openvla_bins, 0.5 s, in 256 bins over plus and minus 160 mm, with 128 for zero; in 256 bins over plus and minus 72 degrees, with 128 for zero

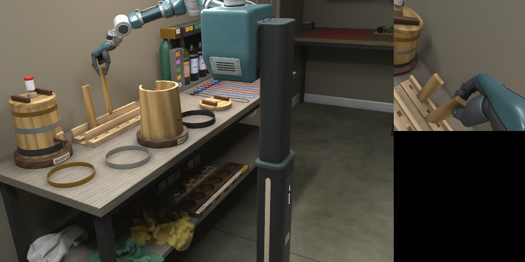R -408 -256 1778, 3 93 37, -98 -5 19, 7, tips 15 35 124, 24 56 126, 6 57 125, -10 42 57, -22 42 51. Base. Camera 676, -4 -93 -37

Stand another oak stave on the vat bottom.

176 130 117 125 72 105 0 128 128 128 128 128 128 128 128 128 127 129 127 128 128 128 128 128 128
